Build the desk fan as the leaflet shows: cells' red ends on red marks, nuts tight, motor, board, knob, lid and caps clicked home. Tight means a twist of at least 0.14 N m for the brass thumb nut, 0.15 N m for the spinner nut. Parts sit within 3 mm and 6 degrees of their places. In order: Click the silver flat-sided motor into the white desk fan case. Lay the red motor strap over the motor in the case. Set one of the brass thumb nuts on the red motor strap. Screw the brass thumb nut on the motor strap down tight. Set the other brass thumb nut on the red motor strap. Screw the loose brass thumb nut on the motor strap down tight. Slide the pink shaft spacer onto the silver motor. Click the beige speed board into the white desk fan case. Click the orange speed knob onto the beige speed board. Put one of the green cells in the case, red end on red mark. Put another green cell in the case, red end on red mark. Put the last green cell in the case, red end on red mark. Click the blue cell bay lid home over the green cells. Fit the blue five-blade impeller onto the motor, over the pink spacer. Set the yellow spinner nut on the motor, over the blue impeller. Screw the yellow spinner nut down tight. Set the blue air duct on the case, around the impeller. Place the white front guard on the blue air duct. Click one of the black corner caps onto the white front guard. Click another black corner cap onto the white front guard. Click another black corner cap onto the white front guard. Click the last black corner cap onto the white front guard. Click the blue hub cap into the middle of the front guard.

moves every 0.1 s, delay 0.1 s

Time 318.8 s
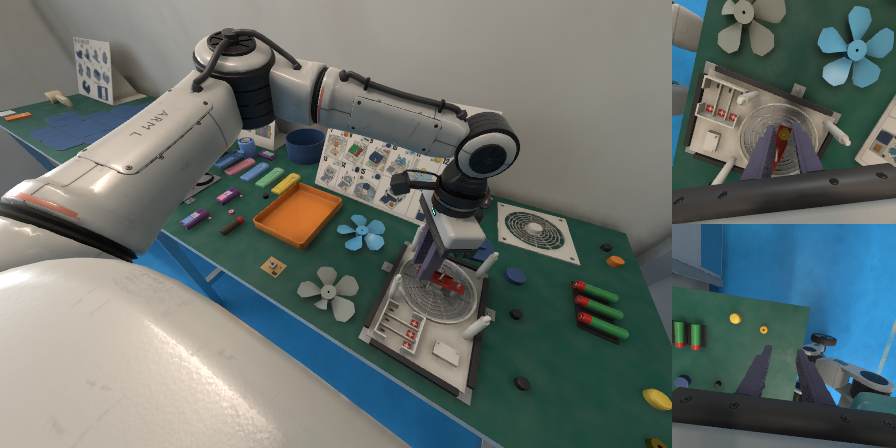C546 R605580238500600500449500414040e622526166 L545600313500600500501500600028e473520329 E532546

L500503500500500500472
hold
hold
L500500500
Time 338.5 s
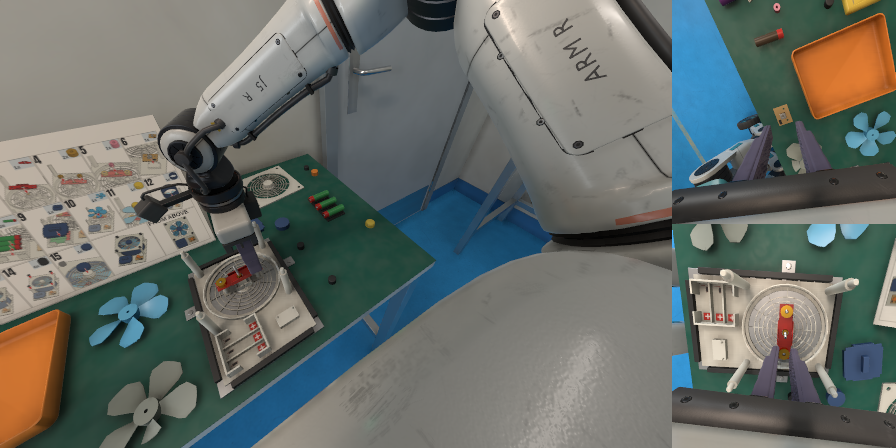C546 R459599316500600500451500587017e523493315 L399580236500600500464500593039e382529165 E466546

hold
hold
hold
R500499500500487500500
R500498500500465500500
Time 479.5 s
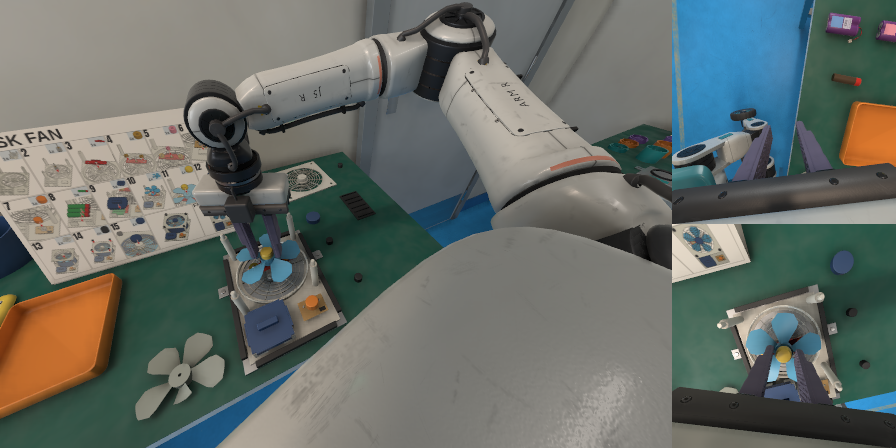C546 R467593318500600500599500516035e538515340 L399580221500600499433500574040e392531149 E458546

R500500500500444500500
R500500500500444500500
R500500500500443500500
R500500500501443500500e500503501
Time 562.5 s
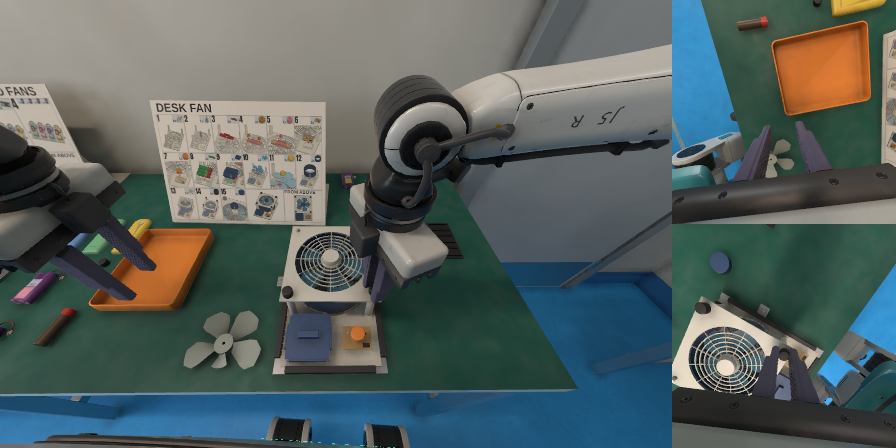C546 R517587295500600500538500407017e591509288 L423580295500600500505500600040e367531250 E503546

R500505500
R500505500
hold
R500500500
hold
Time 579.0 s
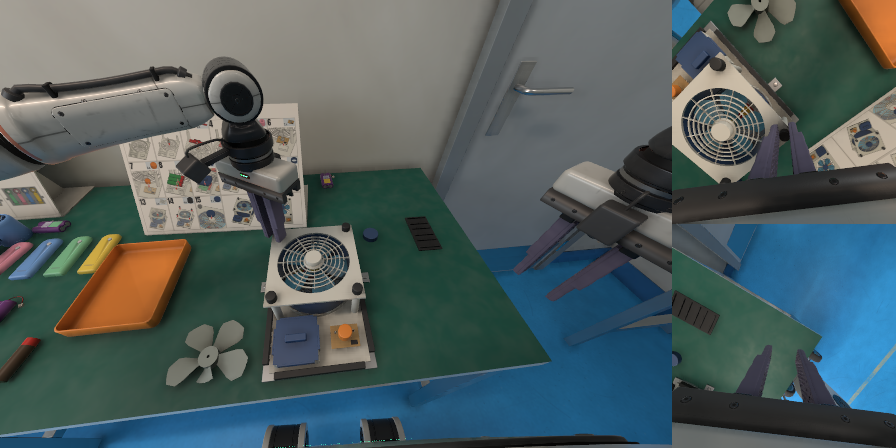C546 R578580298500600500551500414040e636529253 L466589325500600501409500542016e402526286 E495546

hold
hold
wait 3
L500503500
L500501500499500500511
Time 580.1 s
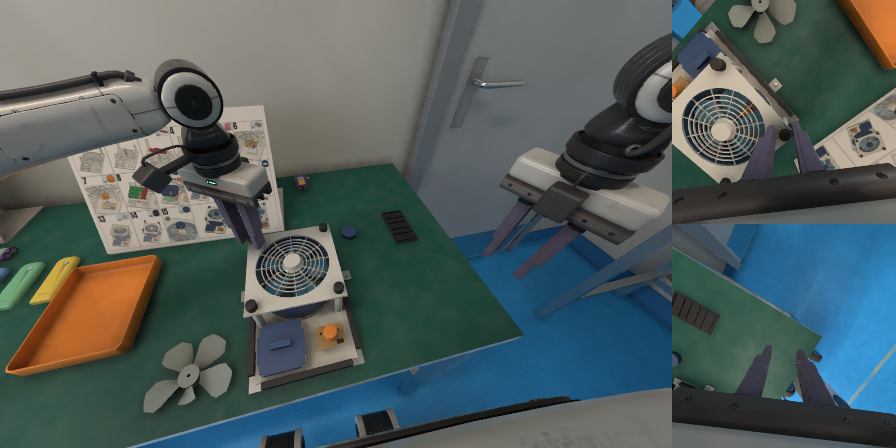C546 R572580304500600500557500418040e634529263 L459588322500600500406500534027e398526278 E490546

R488503509 L495488495
R476506517 L488479489500500500512
R464509525 L474481477
R455512531 L462487465
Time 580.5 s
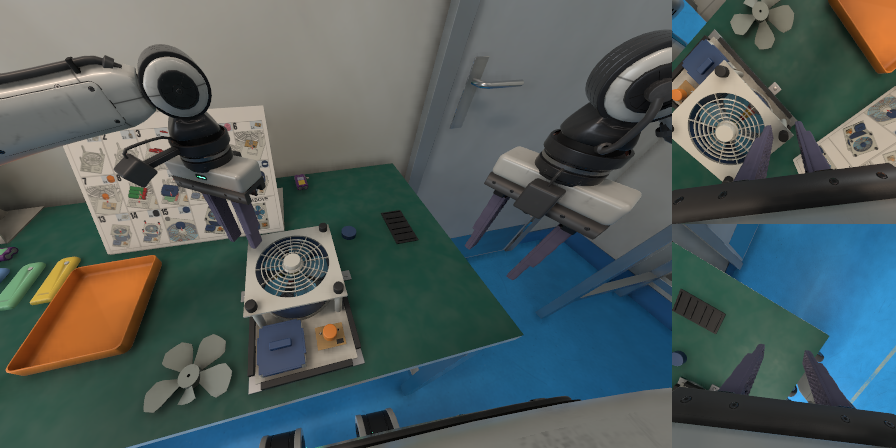C546 R567581308500600500557500418065e630526270 L456584320500600500406500534039e396524276 E490546

R451513534 L455493459e459501457
R450513534 L454497457e461501451
R450513535 L454500457
R450513535e453494535 L454501457
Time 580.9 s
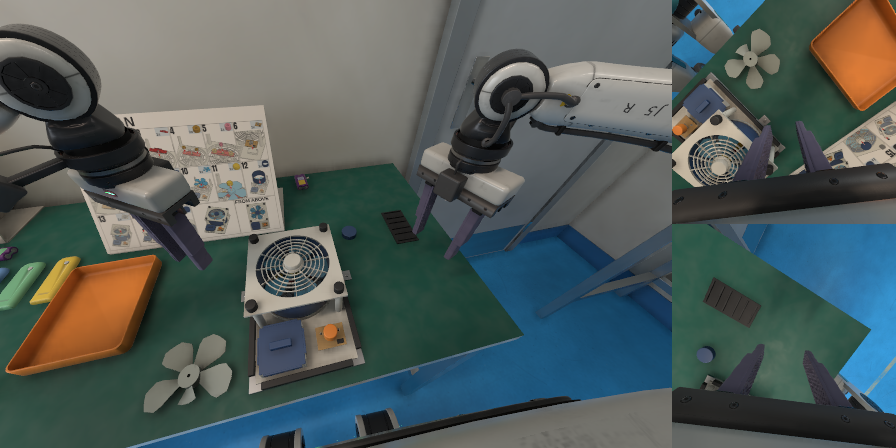C546 R546587322501600499557499418065e614521290 L438580303500600501406500534039e379524257 E490546

R451513535e451498531 L454500457
R451513535e450502527 L455500458
R452515534e450507523 L460500462
R457518531 L468500469
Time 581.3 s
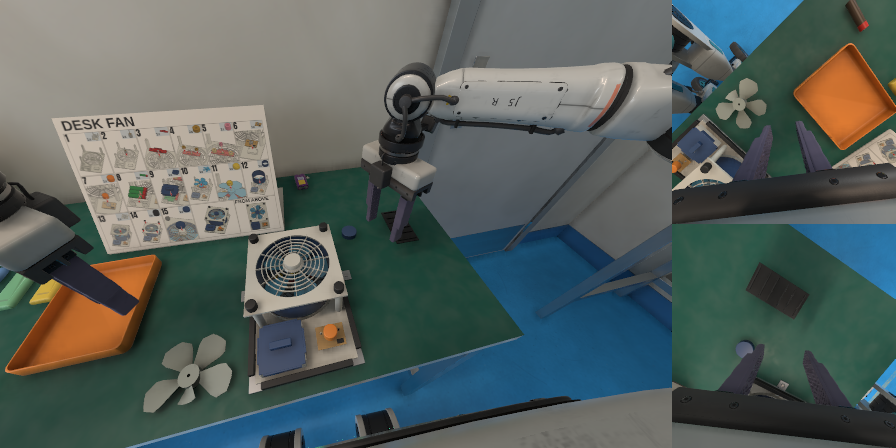C546 R525592337500600499557499418065e592520305 L418580285500600501406500534039e367529231 E490546

R469521522 L481501482
R481520514
R492513508
hold
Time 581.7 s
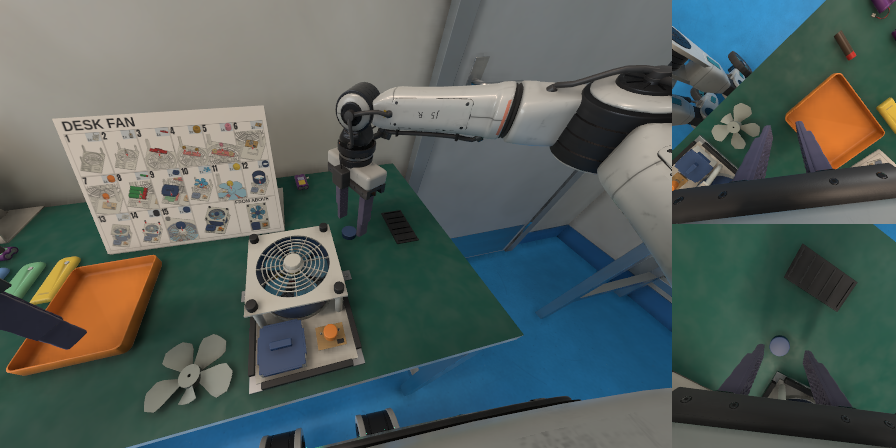C546 R510601347501600499557499418065e575525311 L410580276500600500406500534039e365532218 E490546

hold
hold
R501509501500500500488
R501519501
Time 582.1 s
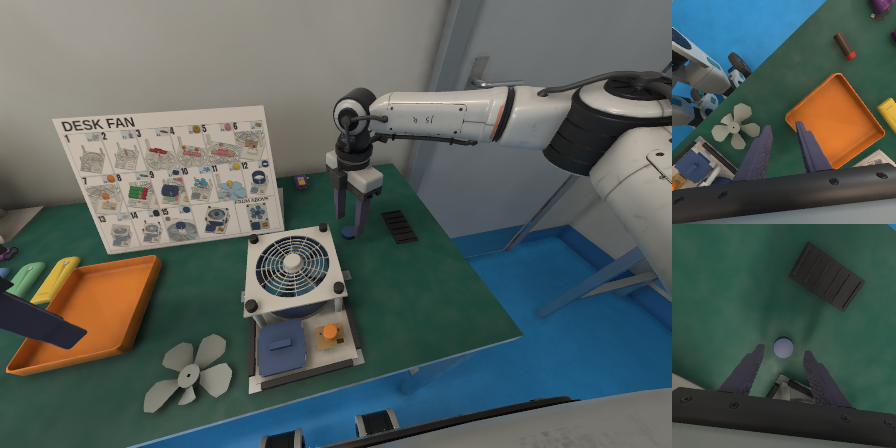C546 R510602347500600500557500418065e575526311 L410580276500600500406500534039e365532219 E490546

R500521500
R499516500
R500509500
hold
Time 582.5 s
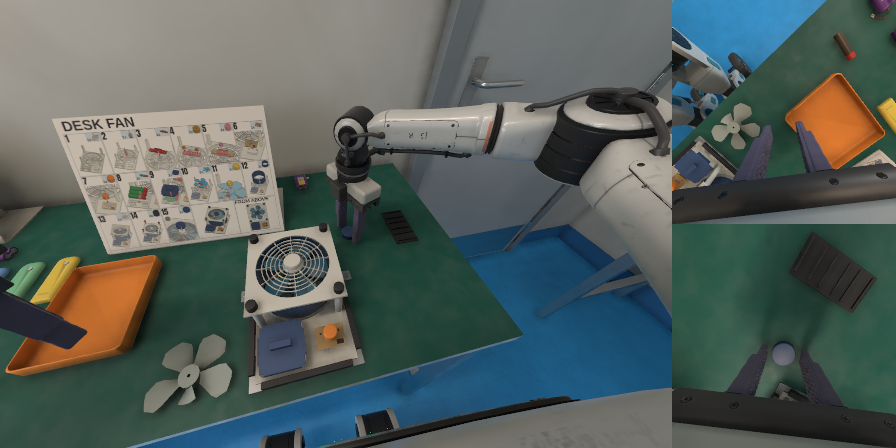C546 R510610347500600500557500418053e574530311 L410580276500600500406500534039e365532219 E490546

hold
R500500500500500500460
R500500500500500500460
R500500500500500500490
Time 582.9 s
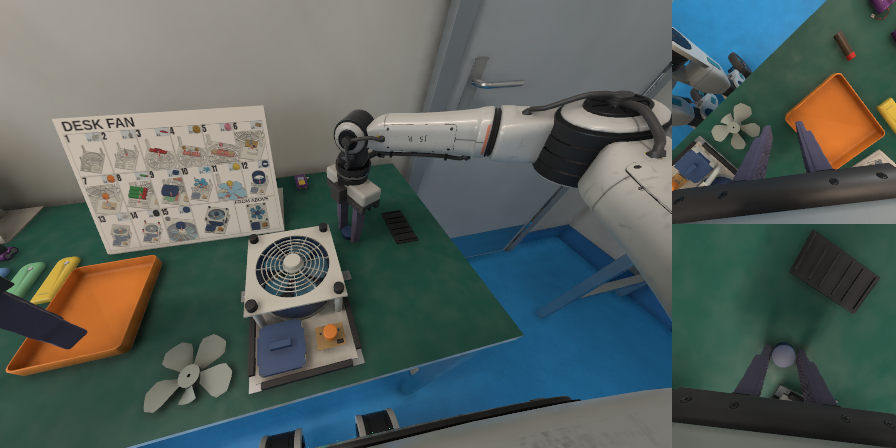C546 R510611348500600500557500418038e574530311 L410580276500600500406500534039e365532219 E490546

R500500500500500500490
R500500500500500500490
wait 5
R500486500
R499471499
R497458496
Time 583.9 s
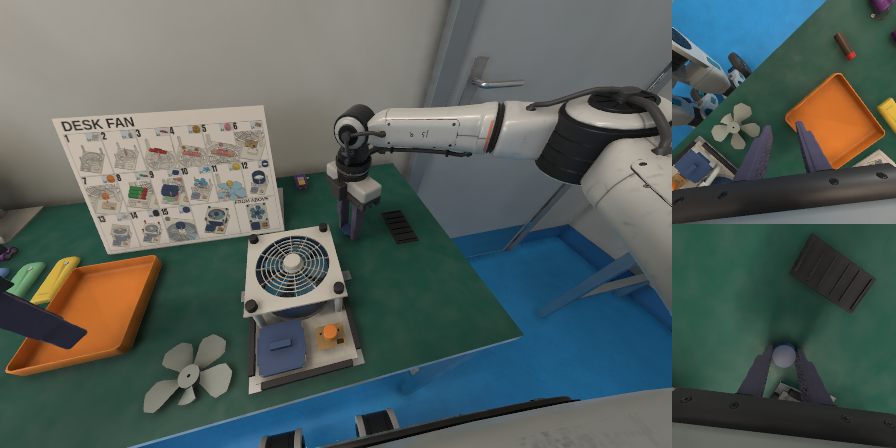C546 R510606348500600500557500418038e575529311 L410580276500600500406500534039e365532219 E490546

R494453492
R488451485
R482455476e489474496
R475466467
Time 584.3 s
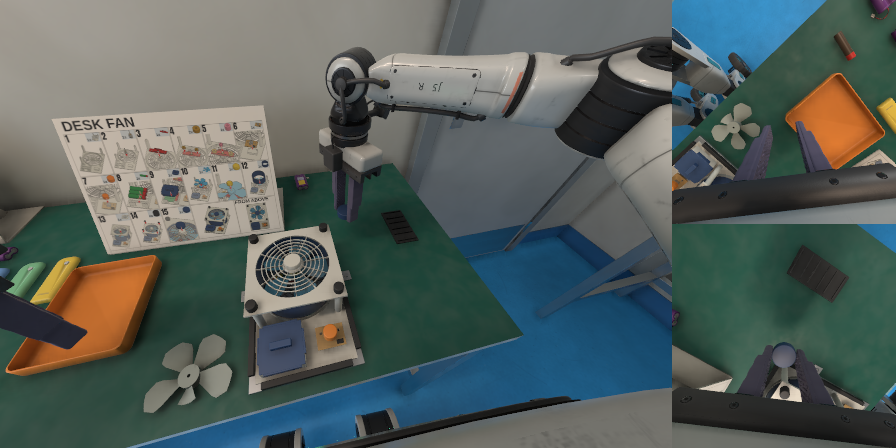C546 R506586342500600500557500418038e574520310 L410580276500600500406500534039e365532219 E490546

R470478461
R467490457
R466499456
R467504457
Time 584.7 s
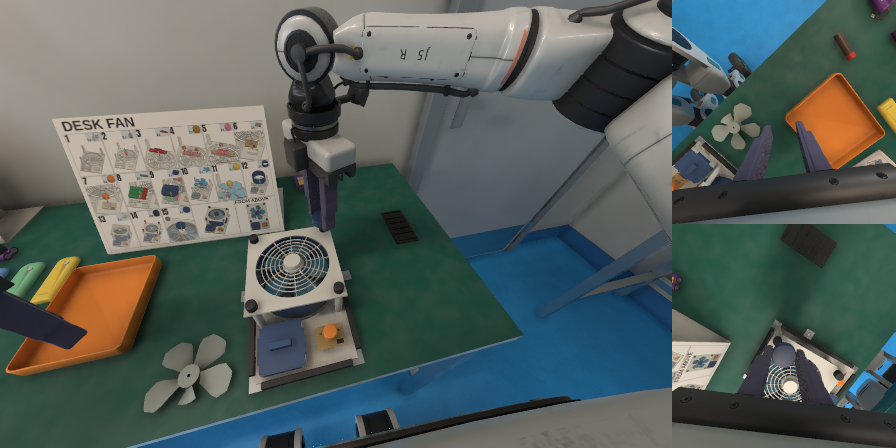C546 R493578325500600500557500418038e567512308 L410580276500600500406500534039e365532219 E490546

R470508462
R479514473
R489517485
R496512494
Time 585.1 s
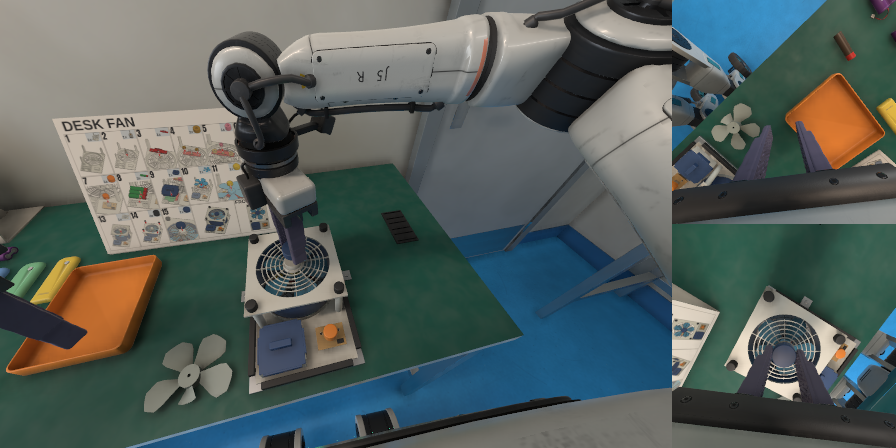C546 R482583311501600500557500418038e557512308 L410580276500600500406500534039e365532219 E490546

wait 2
R500500500
hold
R500501500
R499503501
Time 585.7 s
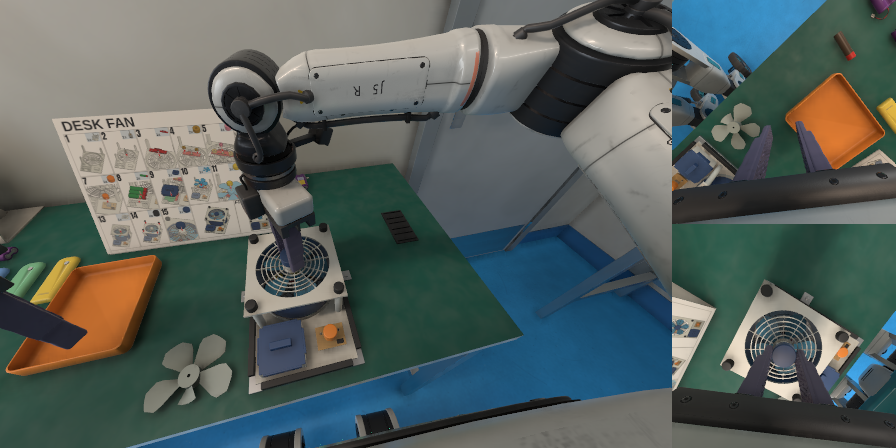C546 R481585310500600500557500418038e556513309 L410580276500600500406500534039e365532219 E490546

R499504501
R500504500
R500504500
R500504500e500498499
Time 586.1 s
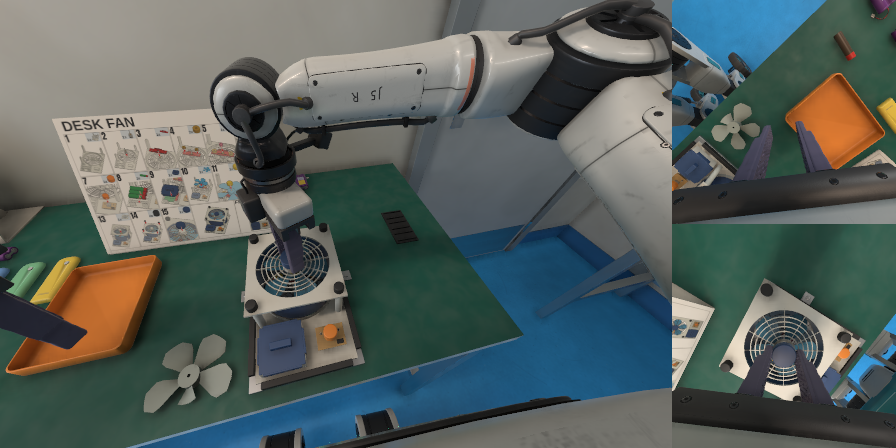C546 R481586310500600500557500418038e556514309 L410580276500600500406500534039e365532219 E490546

R500504500
R500504500
R500505500
R500504500
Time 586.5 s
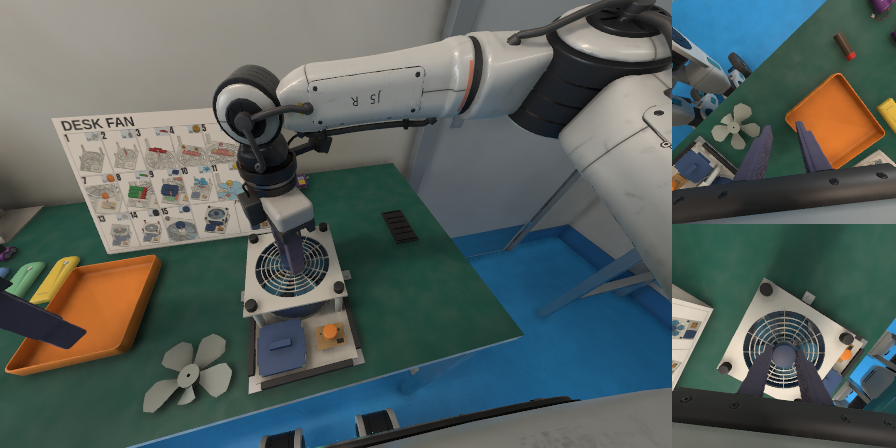C546 R481588310500600500557500418038e556513309 L410580276500600500406500534039e365532219 E490546

R500500500
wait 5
R500502500
R500504500
R500505500
R500507500
R500509500
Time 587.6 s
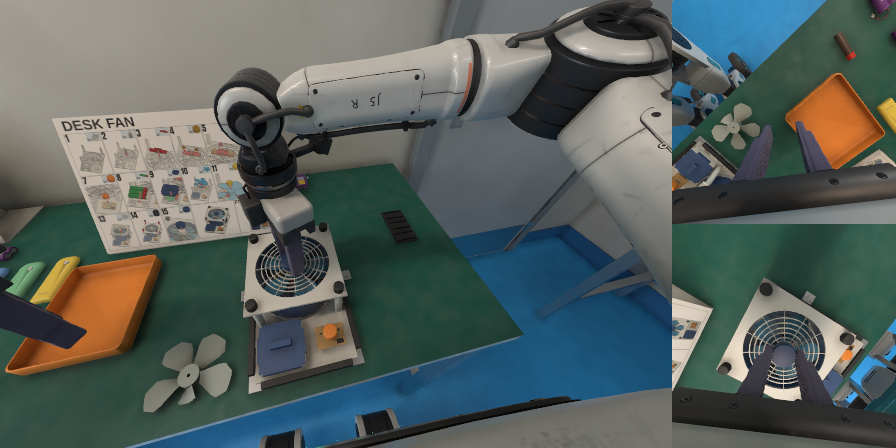C546 R481588310500600500557500418038e556514309 L410580276500600500406500534039e365532219 E490546

R500509500
R500510500
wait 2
R500505500
R500502500500500500511
R500501500
hold
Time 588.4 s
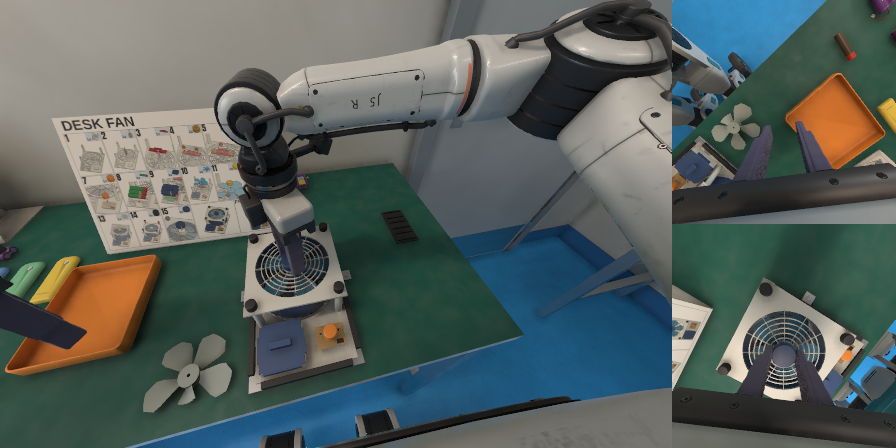C546 R481588310500600500557500418038e556514309 L410580276500600500406500534039e365532219 E490546

hold
R500498500500500500521
R500485500
R501471500
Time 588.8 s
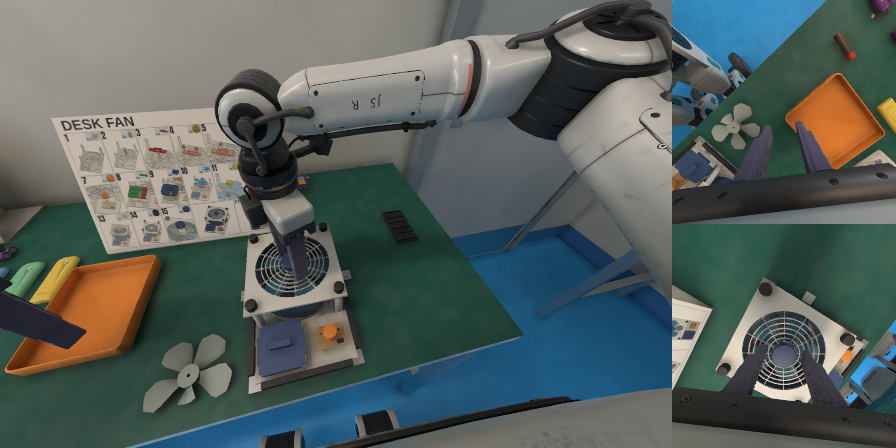C546 R481588310500600500557500418069e556514309 L410580276500600500406500534039e365532219 E490546

R505458500
R510449500
R519448499
R528451498
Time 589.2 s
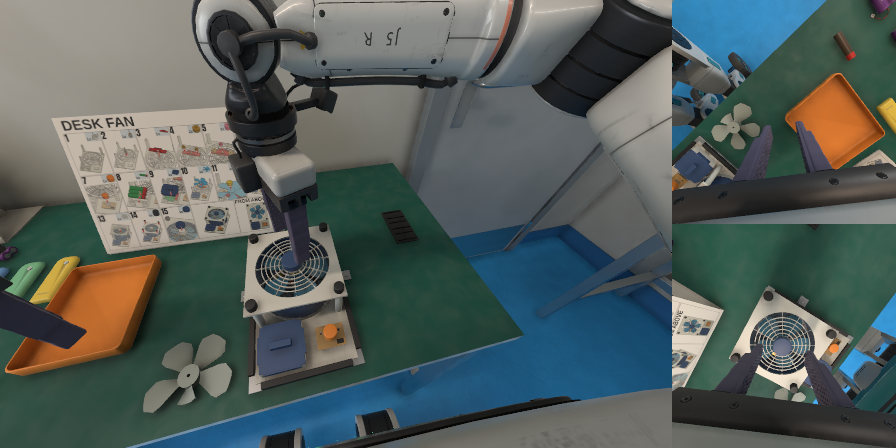C546 R483571310500600500557500418070e558506306 L410580276500600500406500534039e365532219 E490546

R539461497e535483490
R549472496e544489489
R555485496e550498489
R558494496
